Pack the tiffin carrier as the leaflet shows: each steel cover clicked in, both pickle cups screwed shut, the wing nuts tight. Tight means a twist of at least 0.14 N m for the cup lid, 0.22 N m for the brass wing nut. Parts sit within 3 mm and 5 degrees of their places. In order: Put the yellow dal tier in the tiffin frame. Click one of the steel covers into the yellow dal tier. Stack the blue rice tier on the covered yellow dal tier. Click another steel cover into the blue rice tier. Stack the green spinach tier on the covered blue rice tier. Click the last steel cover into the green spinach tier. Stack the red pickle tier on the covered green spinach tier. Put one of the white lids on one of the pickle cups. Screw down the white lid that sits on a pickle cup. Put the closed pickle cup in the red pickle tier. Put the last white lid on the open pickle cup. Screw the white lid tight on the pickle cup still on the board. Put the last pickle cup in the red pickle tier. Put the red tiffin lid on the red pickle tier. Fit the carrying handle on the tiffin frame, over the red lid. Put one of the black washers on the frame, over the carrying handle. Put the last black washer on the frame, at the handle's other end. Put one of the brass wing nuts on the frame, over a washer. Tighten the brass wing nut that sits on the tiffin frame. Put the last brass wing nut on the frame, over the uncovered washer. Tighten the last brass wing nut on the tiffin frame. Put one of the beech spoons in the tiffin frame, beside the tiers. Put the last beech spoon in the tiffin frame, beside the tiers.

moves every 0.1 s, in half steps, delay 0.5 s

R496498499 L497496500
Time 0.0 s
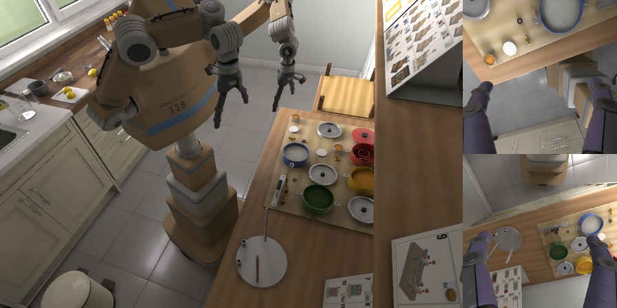C548 R488632414500600500562500579126t500426646i500574647e430570412 L541675484500600500438500422126t500575646i500426647e535590536

hold
L496498499500498500500
L494498495499494502500
L492498491497490503500
L492498488496486505500
L491498485496482505500
L491498482495478506500
L491498480494474508500e511520499
L489500478494470511500
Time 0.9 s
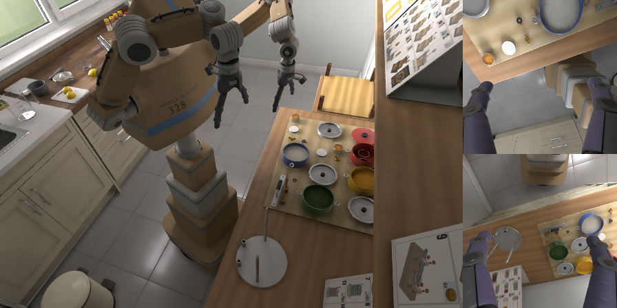C548 R488632414500600500562500578126t500426646i500574647e430570412 L541675484499600499440499420126t500575646i500426647e535590536

L489500476493466512500
L487498471493460515500
L486496470493458518500e513524497
L487494469495454519500e514530499
R494500501 L490494468495450522500e513530500
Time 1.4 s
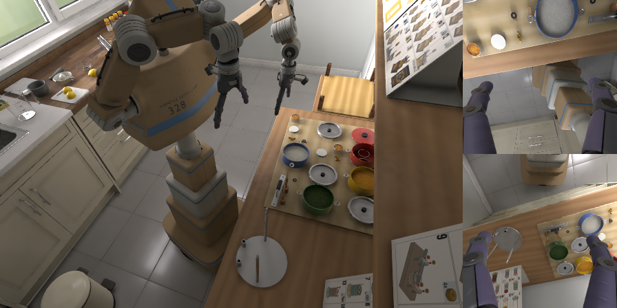C548 R488632414500600500562500578126t500426646i500574647e430570412 L540675479493600494457492410126t500575646i500426647e536593535

L490494468495446525500e513532500
L489492466496442527500
L492490465499440530500
L494488467499436536500
L497486466501434540500e512542505
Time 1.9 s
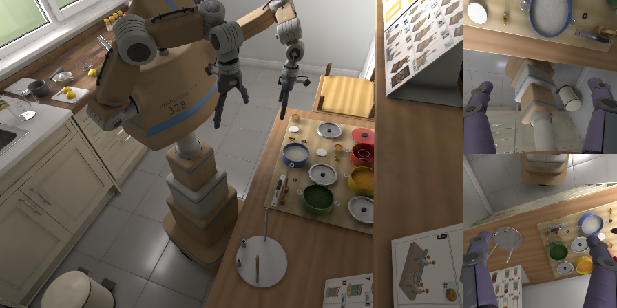C548 R488632414500600500562500578126t500426646i500574647e430570412 L537675471482597484497484401126t500575646i500426647e539598535

L501486470504432542500e512544505
L506484471506430546500e509542505
L510482472508428550500e506538508
L515482476510424557500e504542508
L519480480512424561500e503542513
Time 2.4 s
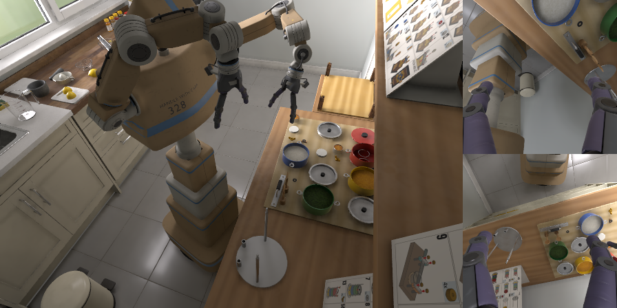C548 R488632414500600500562500578126t500426646i500574647e430570412 L536673462468590469554490416126t500575646i500426647e542606536

L525480485514424565500e500540516
L530480488515426570500e500540516
L535480492516428575500e497544513
L538480498515430580500e498546519
L544480503514432587500e492548519
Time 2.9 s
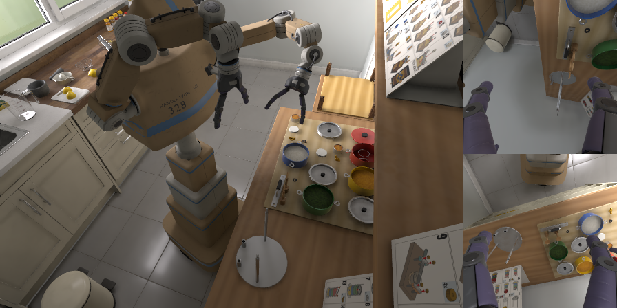C548 R488632414500600500562500578126t500426646i500574647e430570412 L539669454456575450590531468126t500575646i500426647e544617538

L545476506506438593500e491556524
L535470508493454585500e487560525
L519464508477474566500e484562523
L501458508461492541500e479562519
L486454514446502518500
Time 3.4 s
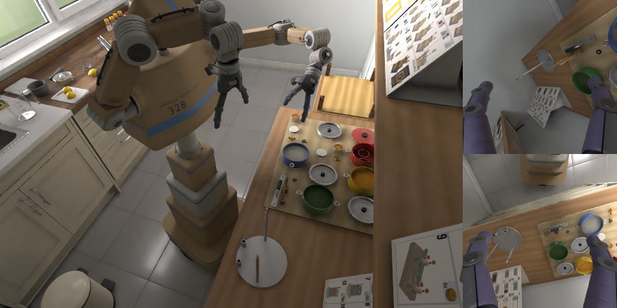C548 R488632414500600500562500578126t500426646i500574647e430570412 L549663451454552428548583529126t500575646i500426647e544628543

L480450525438504503500
L480452540435502494500
L482456557436498486500
L482460573437494482500
L480464584441492480500
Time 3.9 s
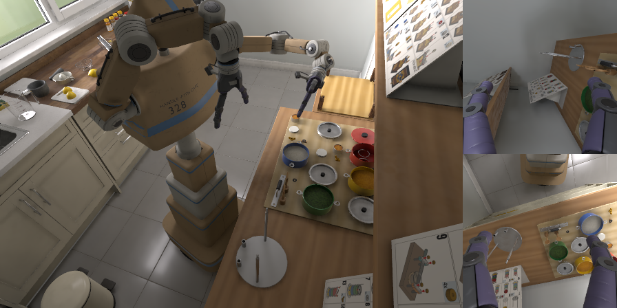C548 R488632414500600500562500578126t500426646i500574647e430570412 L556654453454510412485597518126t500575646i500426647e540643550

L478468596442490476500
L477464610440484466500
L488448625426470455500
L518424639404450447500
L546416636392436453500e474586427
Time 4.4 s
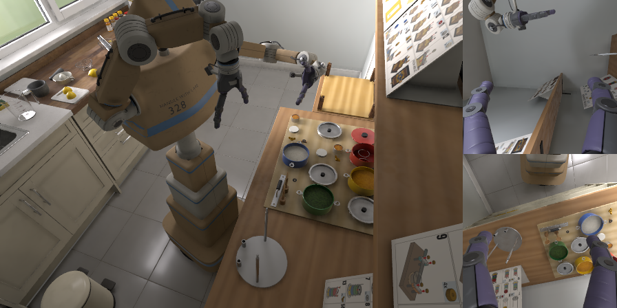C548 R488632415500600500562500578126t500426646i500574647e430570412 L552642468454467418495594465126t500575646i500426647e531658559

L557432617391434465500e496586378
L552460591396438482500e512568347
L544476575394444491500e520546325
L526484563394448493500e525512318
L502482561394446491500e529480322
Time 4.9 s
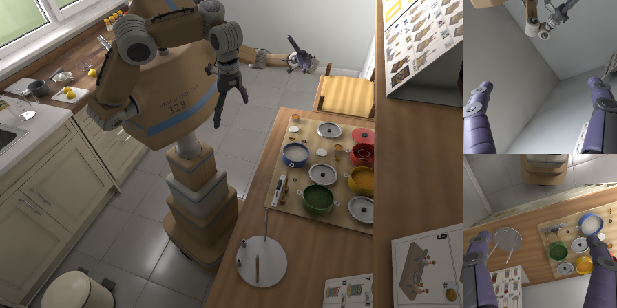C548 R488632415500600500562500578126t500426646i500574647e430570412 L554627501457434438542546422126t500575646i500426647e518669565

L472476565392440484500e532450332
L446478569397436480500e533426356
L426486571399432482500e533408374
L417500561400430490500e529396389
L418514544400436499500e520390403
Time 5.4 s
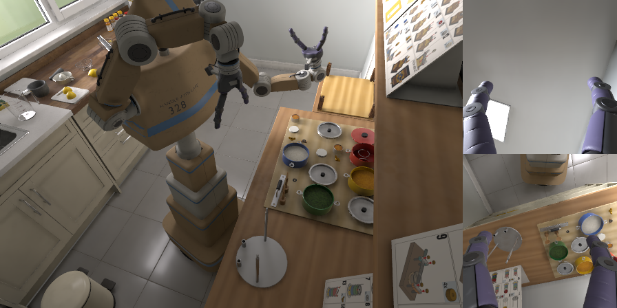C548 R489632414500600500562500579126t500426646i500574647e430570412 L566619526465406494583472451126t500575646i500426647e520683530

L426522527404444504500e514384416
L435526519406456508500e510378431
L451526519407470509500e508376449
L464530525409482503500e508376468
L475536534410490496500e512378489
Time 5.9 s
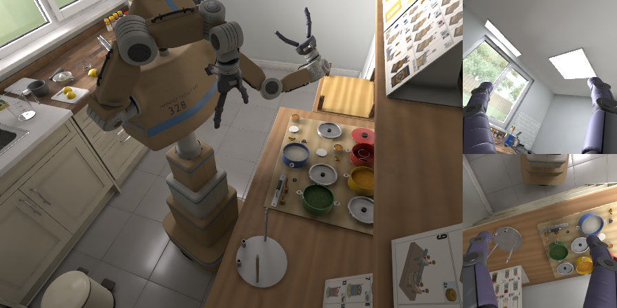C548 R488632415500600500562500578126t500426646i500574647e430570412 L551618544442430542581458541126t500575646i500426647e527667495

L487542538415498487500e512386507
L498550537418504477500
L512554530423508471500
L522556521423510468500
L531552510429512467500
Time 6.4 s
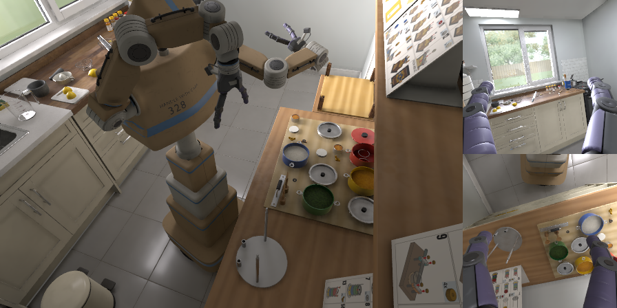C548 R488632414500600500562500578126t500426646i500574647e431570412 L538628552430470565563518575126t500575646i500426647e529639480

L537548499433514465500
L541542487437514464500
L543532479443514466500
L546524473447514467500
L547516468453514466500e484440544
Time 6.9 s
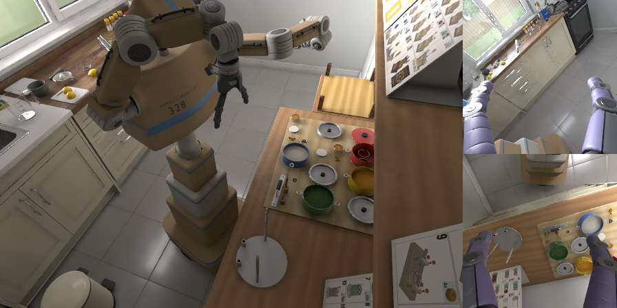C548 R488632414500600500562500578126t500426646i500574647e431570412 L542645559435535568574549546126t500575646i500426647e532612485

L546508466454514468500
L542500465460512470500
L538494466464512471500
L535490469469510475500
L531488471472508477500
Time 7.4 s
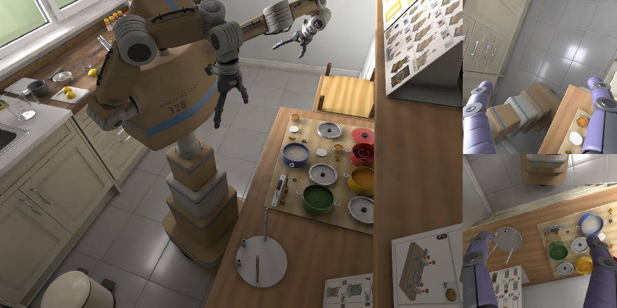C548 R488632414500600500562500578126t500426646i500574647e431570412 L555657554460581542591539510126t500575646i500426647e530593497

L526486475477508481500
L521486478480506484500
L517486483484504485500
L511488486489504488500
L506490489494502492500
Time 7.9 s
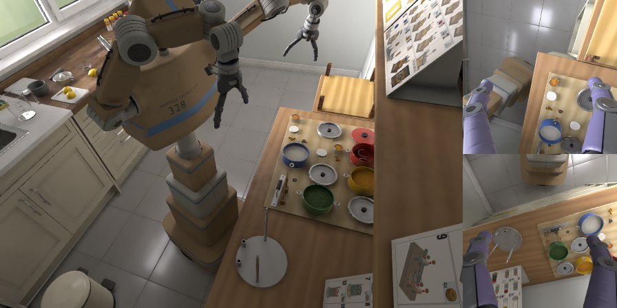C548 R488632414500600500562500578126t500426646i500574647e431570412 L568657544486598515598515490126t500575646i500426647e526582507

L501494496495502496500
hold
hold
L496496499
hold
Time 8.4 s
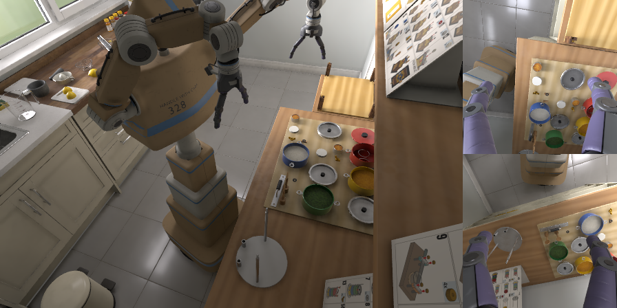C548 R488632414500600500562500578126t500426646i500574647e431570412 L574654539500600501599501484126t500575646i500426647e524577512

R496500499 L496498499
R496512499e506518502 L496510499e504516501
R494530501e510538503 L496528499e508540499
R494542501e510552503 L494540501e513556497
R494544501e510552503 L496542502e514560496
R494536501e509546508 L497532500e513552497
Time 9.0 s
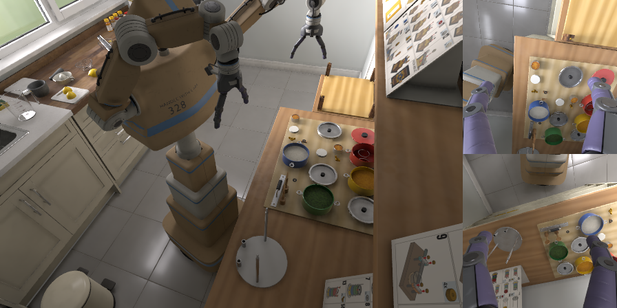C548 R488632414500600500562500578126t500426646i500574647e431570412 L574654538501600499599499483126t500575646i500426647e524577512

R494518501e508528509 L496516499e511534499
R493504499e505512507 Le507516501
hold
hold
R496500499
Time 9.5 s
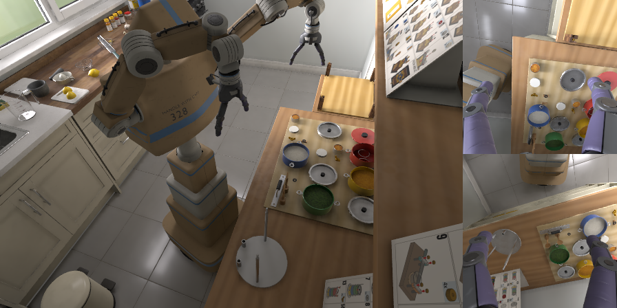C548 R489641414500600500562500578126t500426646i500574647e432578412 L574663538500600499599499483126t500575646i500426647e526587511

hold
hold
Re488492498
Re480484496
Re481486498
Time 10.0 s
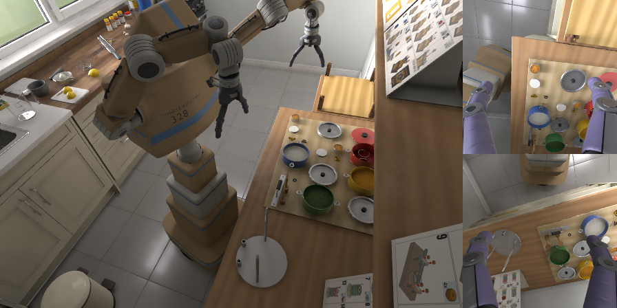C548 R488642414500600500562500578126t500426646i500574647e432582412 L574665538501600499599499483126t500575646i500426647e527591510

Re486490499
hold
hold
hold
B500500498
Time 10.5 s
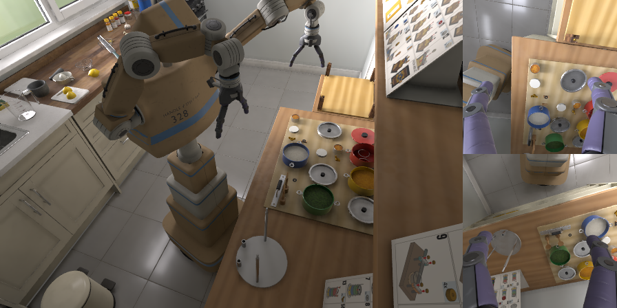C548 R488642414499600500562501578126t500426646i500574647e430580412 L574665538500600499599499483126t500575646i500426647e527591510

B499501492
B497503483
B496505475
B496506467
B494508458
B493509451
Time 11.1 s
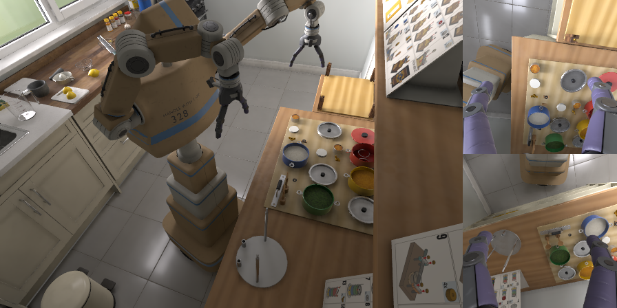C548 R488642414500600500562500578126t500426646i500574647e427578411 L575665538500600499599499483126t500575646i500426647e527591510

B493510445
B492511439
B491512433
B490514427
B489515423
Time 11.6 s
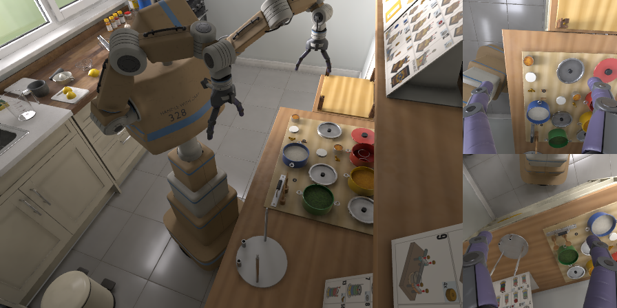C548 R482642411500600500570500571126t500426646i500574647e421578415 L581665525500600499596499473126t500575646i500426647e530591503

B489515419
B489515417
B489516416
B489516414
B489516415
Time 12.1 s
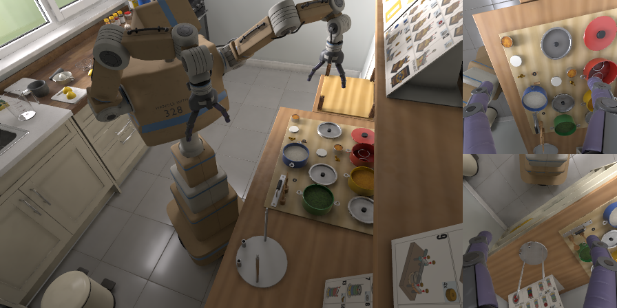C548 R467642408500600500585500553126t500426646i500574647e408578425 L589665496500600499587499452126t500575646i500426647e535591486

B489516417
B489515419
B489514422
B490514425
B491513430
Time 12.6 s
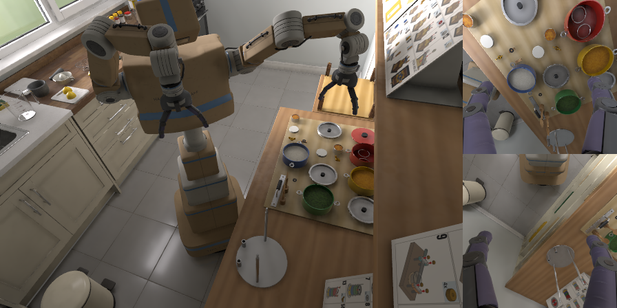C548 R446642408500600500597500525126t500426646i500574647e395578442 L589665455500600499569500427126t500575646i500426647e535591462

B491512436
B492511441
B493510448
B494508455
B495507462
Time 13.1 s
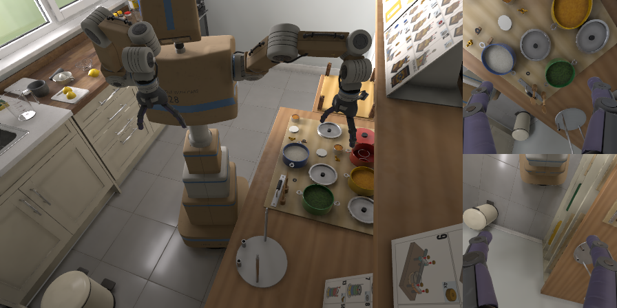C548 R427642415500600500600500496126t500426646i500574647e389578462 L578665418500600499544500410126t500575646i500426647e527591440

B496505471
B497503480
B498502488
hold
hold
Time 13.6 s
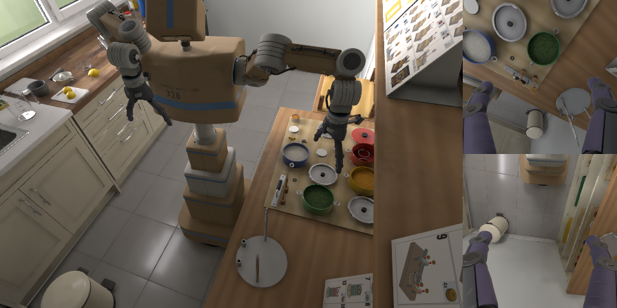C548 R415642422500600500597500475126t500426646i500574647e388578477 L563665394499600499525500403126t500575646i500426647e519591426

hold
hold
L505520507500508500500e502508494
L514546509501520498500e505514488
L523568513501528498500e508522484
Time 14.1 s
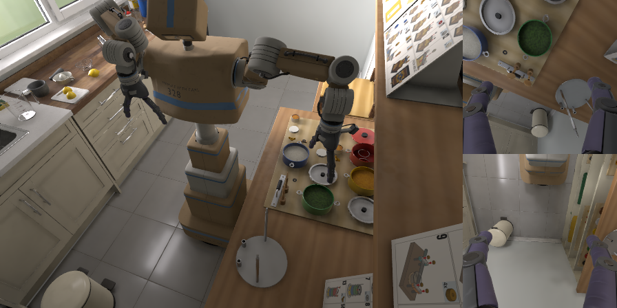C548 R412642426500600500595500469126t500426646i500574647e388578482 L558665387499600499518499402126t500575646i500426647e515591422

L527584514498534499500e513534477
L529590516498536499500e515548469
L527590514498538499500
L529592516500538497500
L529592516500536497500
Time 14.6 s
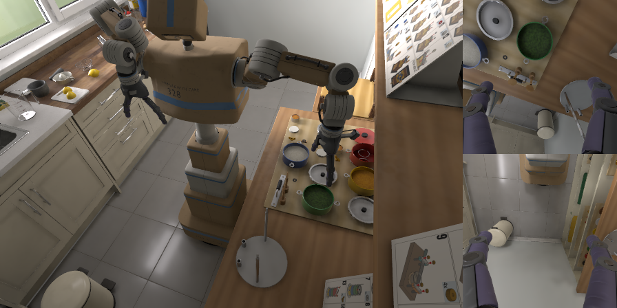C548 R412642426500600500595500469126t500426646i500574647e388578482 L560672388500600500509500400126t500575646i500426647e516592421

L527588514498536499500
L530586514498538499500
L537576518498536499500
L549564522500536500500
L567538529499538502500
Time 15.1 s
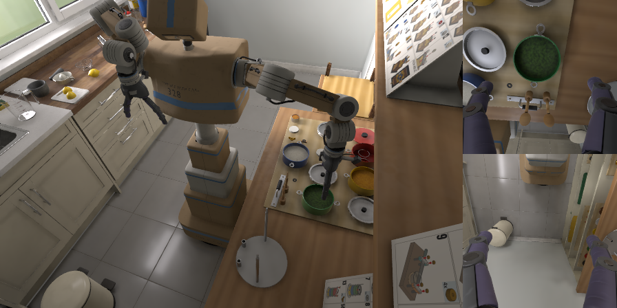C548 R412642425500600500595500469126t500426646i500574647e388578482 L568697391500600500475500403126t500575646i500426647e520605413

L583514534497538500500
L589500539498536499500
L589498539498536499500
L590498538498536499500
L590498538498536499500
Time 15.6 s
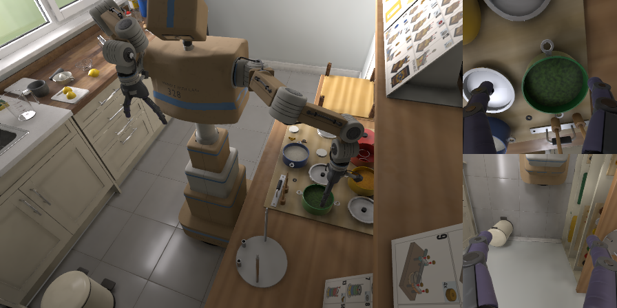C548 R412642425500600500595500469126t500426646i500574647e388578482 L579718395500600501444501417126t500575646i500426647e530623409

L589498537498536499500
L586498537498536499500
L567488529498528499500
L548478521497520497500
L522482511497510497500
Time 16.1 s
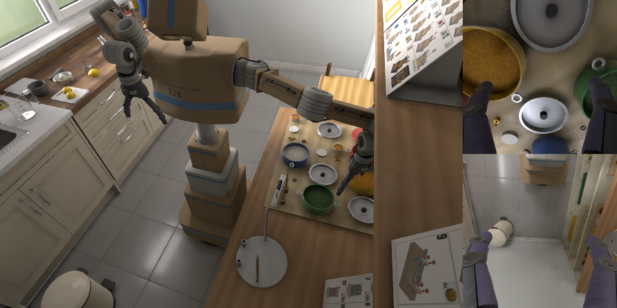C548 R412642426500600500595500469126t500426646i500574647e388578482 L603719404500600501419500441126t500575646i500426647e553630419

hold
hold
L496496505500500500500
hold
hold
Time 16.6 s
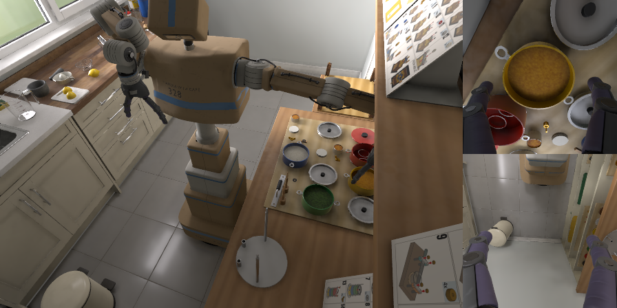C548 R412642426500600500595500469126t500426646i500574647e388578482 L622718411500600500407500463126t500575646i500426647e574637442

L490508512e491492482
L485520519e484490472
L487530515e490506481
L492536509
L496534507
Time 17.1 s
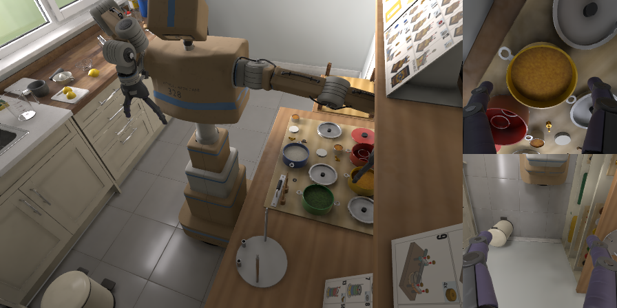C548 R412642425500600500595500469126t500426646i500574647e388578482 L622717411500600500407500464126t500575646i500426647e575638443

L496524505
L496510502
hold
L496494505
Lt500495500i500506500
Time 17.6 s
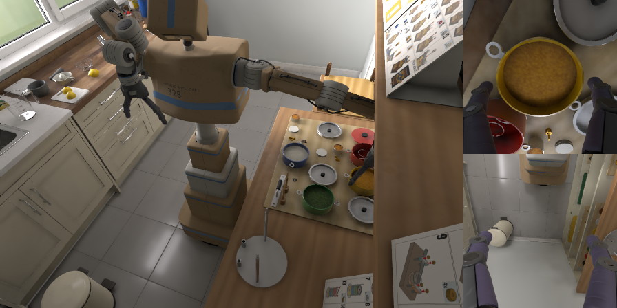C548 R412642425500600500595500469126t500426646i500574647e388578482 L621726413500600500407500464126t500575646i500426647e573638439

Lt500488500i500512500
Lt500488500i500512500
Lt500497501i500504501
Lt500491503i500516504
Lt500481505i500533505
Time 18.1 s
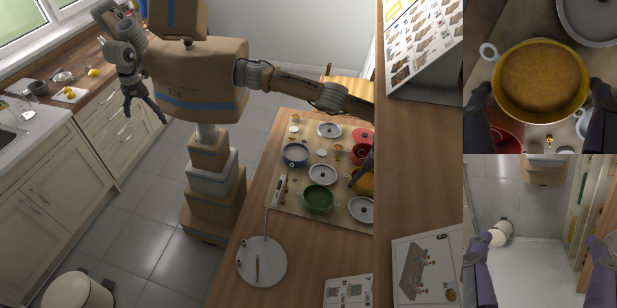C548 R412642425500600500595500469126t500426646i500574647e388578482 L621728413500600500407500464126t500574646i500426647e573640439

Lt500474504i500541503
Li500540502
Lt500472502i500542500
hold
Lt500473502
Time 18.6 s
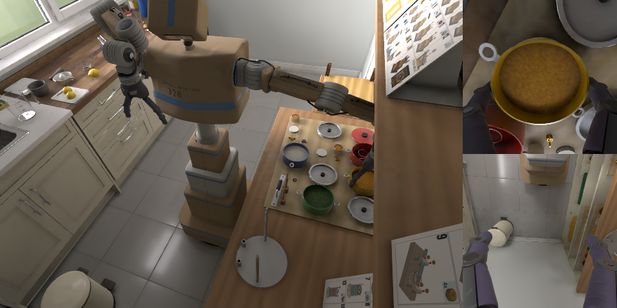C548 R412642425500600500595500469126t500426646i500574647e388578482 L621728413500600500407500464115t500567647i500435647e573640439

hold
Le498492496
hold
Le494482495
L496490505500498500500
L495472503500490500500
L489454504500482500500
L463452504500474500500e468442463
L435460506500466500500e444438442
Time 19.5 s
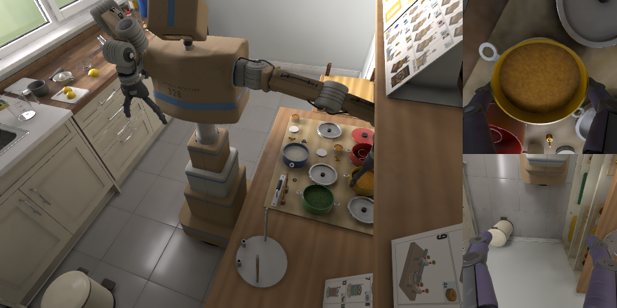C548 R412642425500600500595500469126t500426646i500574647e388578482 L621728413500600500407500464113t500565647i500435648e572639439

L416474508500464500500e431450436
L407486509500462500500e426458442
L410486509502464501500e430460456
L413476509502464501500e434458467
L418466508502464501500
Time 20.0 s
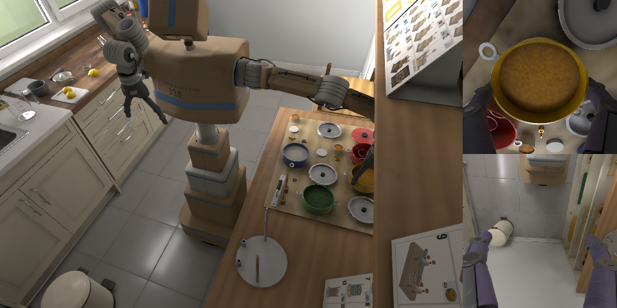C548 R412642426500600500595500469126t500426646i500574647e388578482 L618722413500600500412500452113t500565647i500435648e568629434

L417458507502462501500
L420454507502462501500
L422448506502464501500
L431438505500464503500
L437430505500464503500
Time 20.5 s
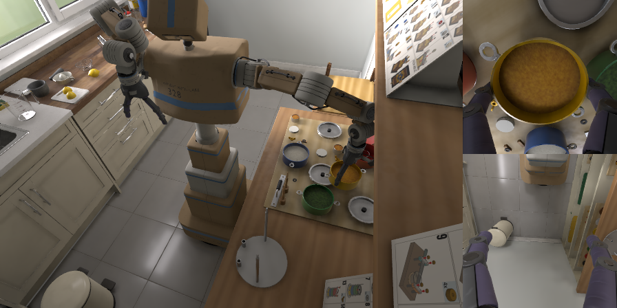C548 R412642425500600500595500469126t500426646i500574647e388578482 L596717415501600499433500426113t500565647i500435648e549616420

L438426506502464501500
L437424505502462501500e433442528
L434430505502464501500e437448533
L431430505500464503500
L430436507502464501500
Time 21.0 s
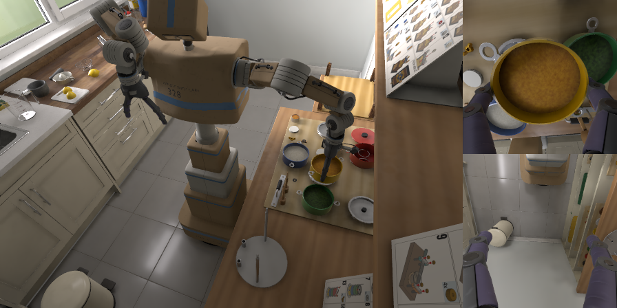C548 R412642425500600500595500469126t500426646i500574647e388578482 L576705416501600499462500407113t500565647i500435648e530602417

L428438506502464501500
L425438506502464501500
L425438506502464501500
L425436506499464502500
L432442507499468502500e446482559
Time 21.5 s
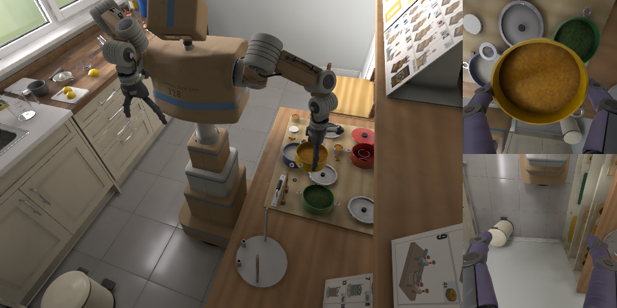C548 R412642425500600500595500469126t500426646i500574647e388578482 L559688417501600499495499400113t500565647i500435648e510588425

L444452506502474501500e459486550
L463466504502482501500e477494531
L482478500502490501500e491496514
L493490502e500498503
Le504500498
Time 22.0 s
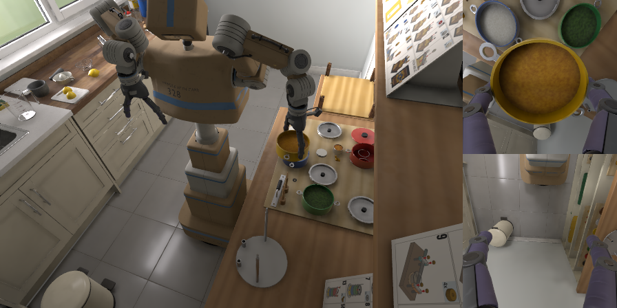C548 R412642425500600500595500469126t500426646i500574647e388578482 L539672418501600499529499404113t500565647i500435648e489580439

hold
hold
Le514486514
Le524474530
Le531472535
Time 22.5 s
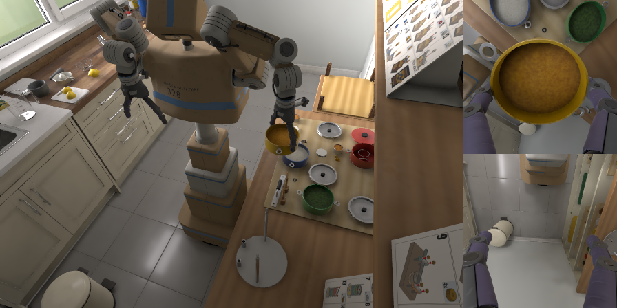C548 R412642425500600500595500469126t500426646i500574647e389578482 L531665418501600500543500410113t500565647i500435648e482578447

Le526478529
hold
hold
hold
B501500500
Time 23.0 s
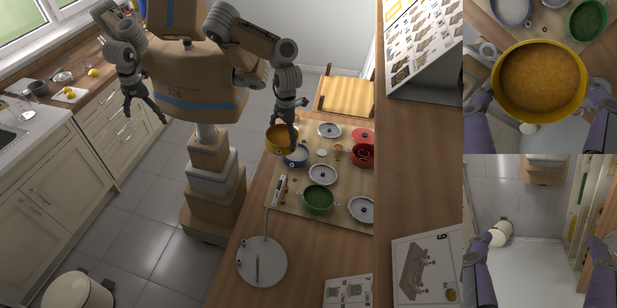C548 R412642425500600500595500469126t500426646i500574647e388578482 L531666418500600500543500410113t500565647i500435648e485576450

B505499499
B511496499
B518494500
B525492500
B531491500
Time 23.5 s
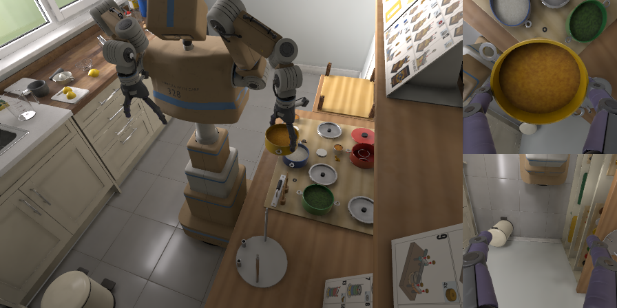C548 R412642425500600500595500469126t500426646i500574647e388578481 L531666418500600500543500410113t500565647i500435648e488573454

B536489500
B539488500
B543486499
B546485499
B546486500
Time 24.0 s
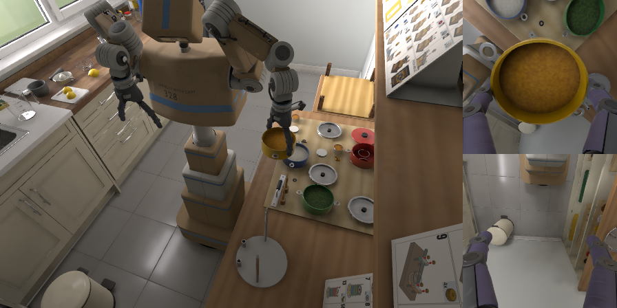C548 R407642420500600500595500469126t500426646i500574647e384578475 L526665412500600500543500410113t500565647i500435648e483573447

B547486500
B546486500
B543486500
B539488499
B535489499
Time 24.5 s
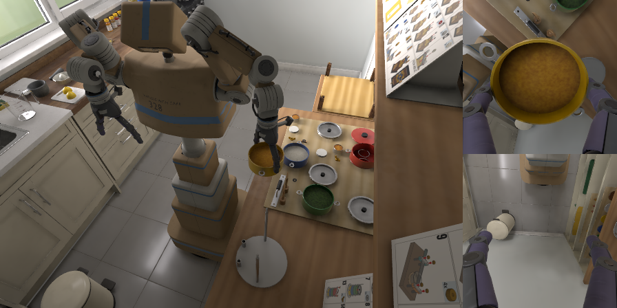C548 R394642401500600500595500468126t500426646i500574647e371578457 L513666393500600500543500410113t500565647i500435648e470573429

B530490500
B524492500
B518495500
B511497500
hold
